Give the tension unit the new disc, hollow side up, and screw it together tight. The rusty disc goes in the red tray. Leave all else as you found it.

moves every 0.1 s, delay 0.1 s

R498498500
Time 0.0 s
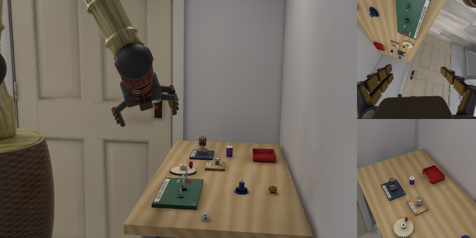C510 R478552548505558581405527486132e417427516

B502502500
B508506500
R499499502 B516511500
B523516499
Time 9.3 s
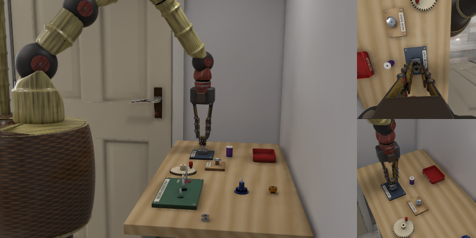C510 R523590665500600500401500515023e460442631

R499498499499447500500
R499498499499446500500
R499498499499446500500
R499498499500446500500
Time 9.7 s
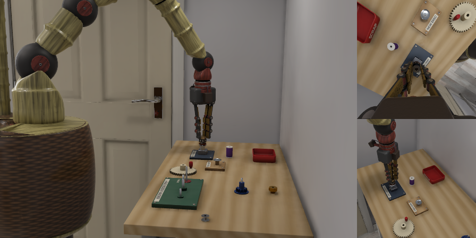C510 R523590665500600500411500454023e460442631

R499498500499446500500
R498498500499446500500
R498498500499446500500
R498498499499446500500
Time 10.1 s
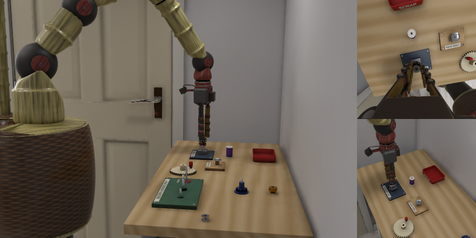C510 R523590665500600500479500402023e460442631

R498498499499446500500
R498498499499447500500
R498498499499447500500
R498498499499446500500
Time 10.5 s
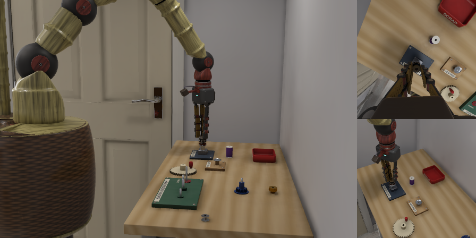C510 R523590665500600501554501416023e460442630

R498498499499446500500
R498498499499446499500
R498498499499446499500
R498498499499446499500
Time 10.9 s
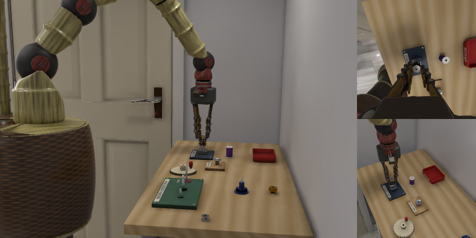C510 R523590665499600501597501478023e460442630

R498498499499446499500
R498498499499446499500
R498498499499446499500
R498498499499446500500
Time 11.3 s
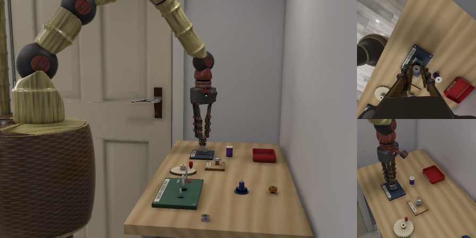C510 R523590665500600500585500553023e459442630

R498498499499446500500
R498498499500446500510
R498498499499446500509
R498498499499450500500
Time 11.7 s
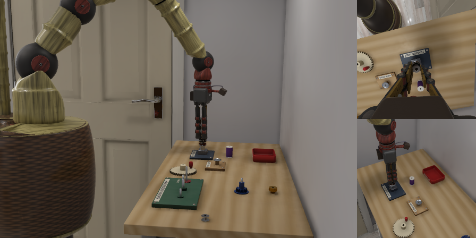C510 R523590665500600500532500595023e459442630

R499498499499468500500
R499498499500488500500
R499499499500498500500
hold
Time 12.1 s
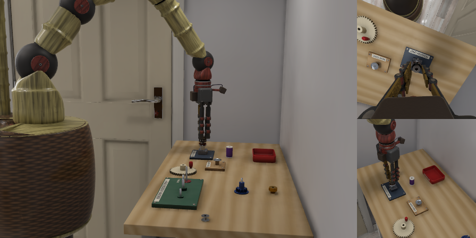C510 R523590665500600500475500597032e459442631

hold
R500498500
hold
hold
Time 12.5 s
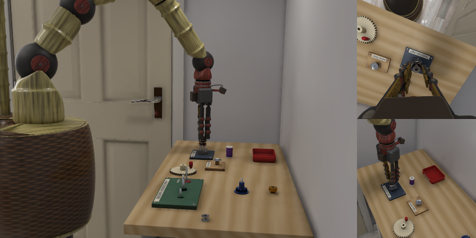C510 R523590665500600500475500597032e459443631

hold
R499499499500523500500
R499499499501546500500
R499498499501557500500
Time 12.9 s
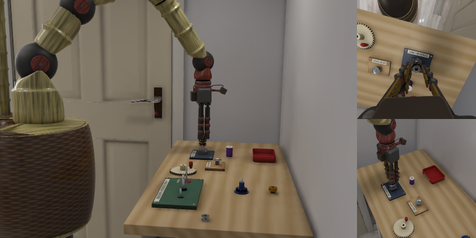C510 R523590665500600500487500599032e459443631

R499498499500557500500
R500498499500557500500
R500498500500557500500
R500498500501558500500
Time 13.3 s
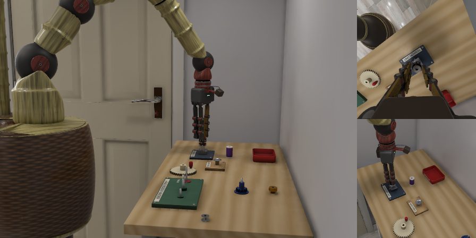C510 R523590665500600500571500570032e459443631

R499499499501558500500
R499499499500557500500
R499498499500557500500
R499498500501557500500
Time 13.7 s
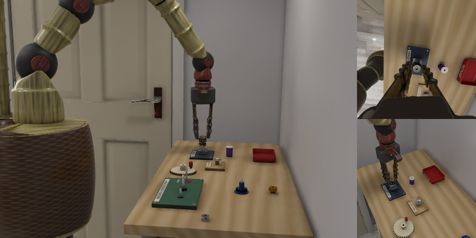C510 R523590665500600500600500494032e459443630

R499498499501558500500
R500498499500558500500
R500498499500557500500
R499498499501557500500
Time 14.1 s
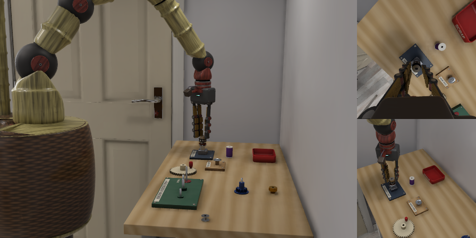C510 R523590665500600500563500422032e459443630

R499498499501557500500
R499498499501557500500
R499499499500557500500
R499499499500558500500
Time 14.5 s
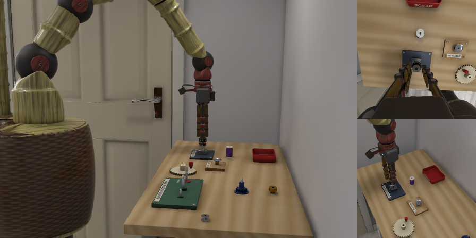C510 R523590665500600500496500400032e459443630

R499499500501558500500
R499498500501557500500
R499498499501557500500
R500498499501557500500
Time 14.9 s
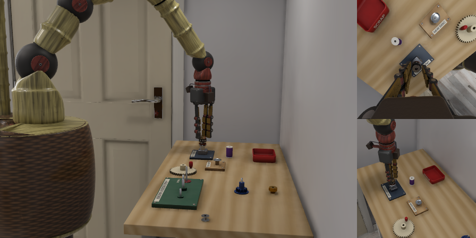C510 R523590665500600500417500444032e459443630

R500498499501558500481
R500498499500558500500
R499499499500553500500
R498499500500534500500
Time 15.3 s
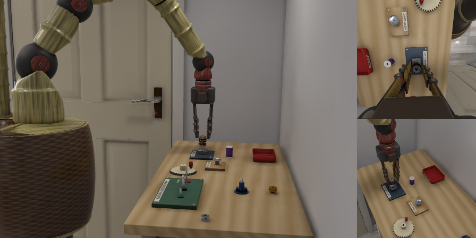C510 R523590665500600500403500524032e459443630

hold
R499498499
hold
hold
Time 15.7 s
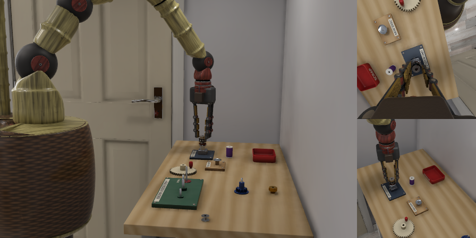C510 R523590665500600499410500543032e459443630

hold
hold
R499498499500477500500
R499498499500454500500
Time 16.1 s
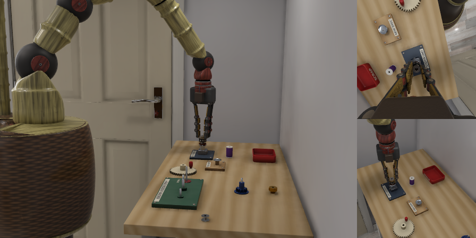C510 R523590665500600499410500543023e459443630

R499498499500444500500
R499498499500443500500
R499498500500443500500
R499498500500443500500
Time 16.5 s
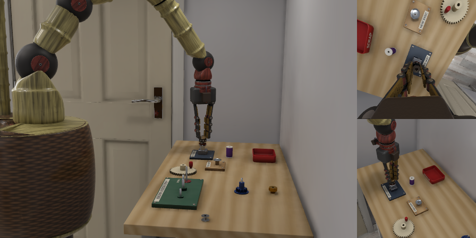C510 R523590665500600500408500462023e459443630

R499498500499442500500
R499498500499442499500
R499498500500443500500
R499498499500443500500
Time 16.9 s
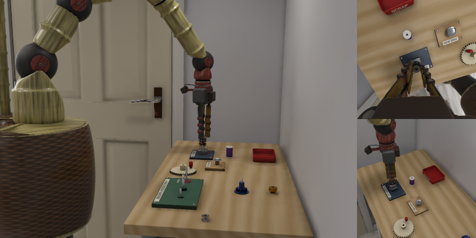C510 R523590665500600500466500406023e458443630

R499498499499442500500
R499498500499442500500
R498498500499443500500
R498498499499443500500
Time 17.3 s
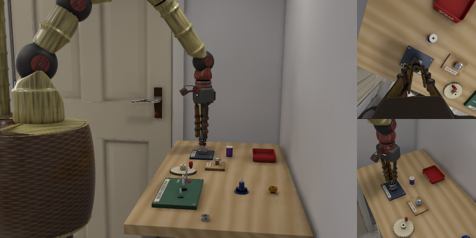C510 R523590665500600500547500412023e458444630

R498498499499442500500
R498498499499442500500
R498498499499443499500
R498498499499443499500
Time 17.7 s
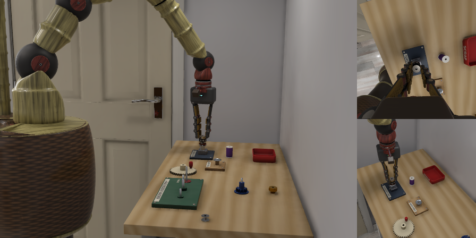C510 R523590665500600500597500475023e458444630

R498498499499442500500
R499498499499442500500
R499498499500443500500
R499498499499443500500
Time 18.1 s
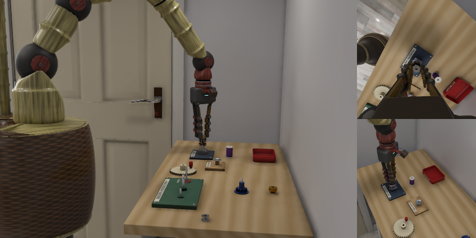C510 R523590665500600500584500555023e458444630

R499498499499442499500
R499498499499442500510
R499498499499443500509
R499498499500447500500
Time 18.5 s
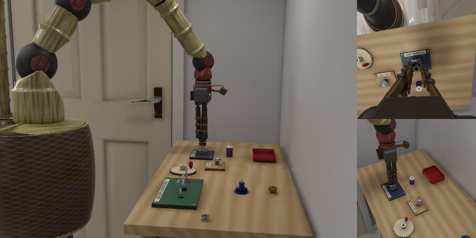C510 R523590665500600500516500599023e458444630

R499498499500466500500
R499499499500486500500
hold
hold
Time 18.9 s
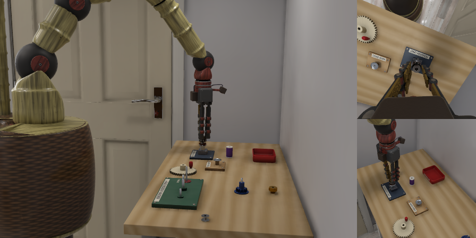C510 R523590665500600500475500597032e458444630

hold
hold
R500498499500523500500
R500498499500547500500
R499498499500557500500
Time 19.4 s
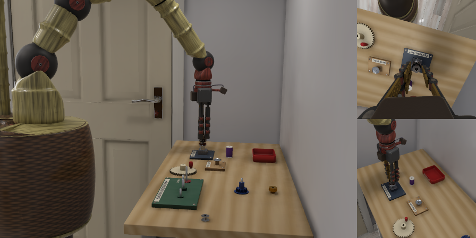C510 R523590665500600500486500599032e458444630

R499498499501557500500
R499498500501557499500
R500498499500558500500
R499498499500558500500
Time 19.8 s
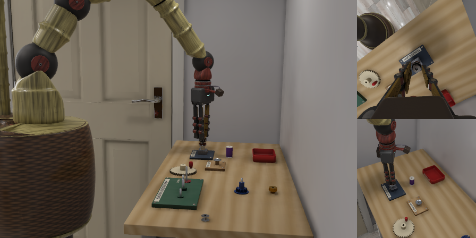C510 R523590665500600500571500570032e458444630

R500498499501557500500
R499498500501557500500
R499498499501557500500
R499499499500557500500
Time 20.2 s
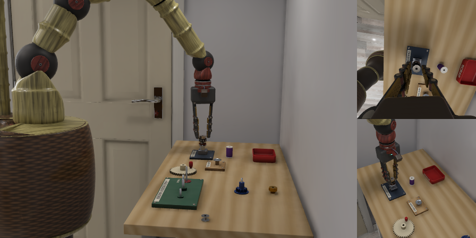C510 R523590665500600500600500494032e458444630

R499499499500558500500
R499499500501558501500
R500498499501557500500
R500498499501557500500
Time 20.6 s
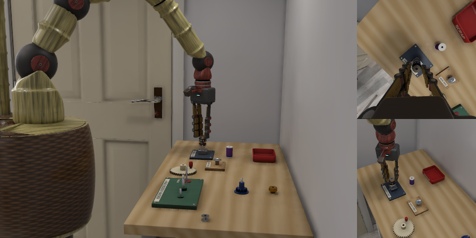C510 R523590665500600500563500422032e458444630

R499498499501557500500
R499498499501558500500
R499498499500558500500
R499499499500557500500
